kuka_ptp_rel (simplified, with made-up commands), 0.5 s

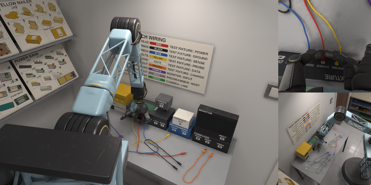R joints 5 61 -1 96 -3 18 -77, 750 -83 36, 7 -4 -100, 28 96 -2, 0, tips 0 -14 158, 30 126 156, 0 7 161, -30 124 157. Torso joints 678. Base. Camera -403 -237 975, 85 12 -52, 15 -99 2

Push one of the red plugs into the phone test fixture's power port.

PTP_REL {A1 -2.02, A2 -0.66, A3 -1.89, A4 3.19, A5 -0.15, A6 -6.96, A7 1.44}
